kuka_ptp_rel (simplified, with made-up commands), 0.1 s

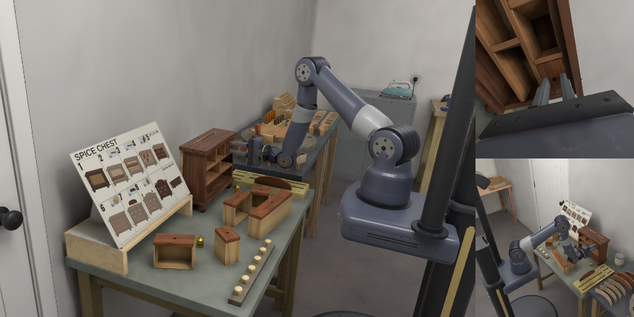R joints 27 68 95 -27 -74 -82, 640 -181 199, 100 -1 0, 0 0 100, 24. Torso joints 537. Base. Camera 103 1152 685, 34 -88 -35, -92 -38 5

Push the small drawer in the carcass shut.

PTP_REL {A1 -0.16, A2 0.08, A3 -0.31, A4 0.13, A5 0.23, A6 0.06}
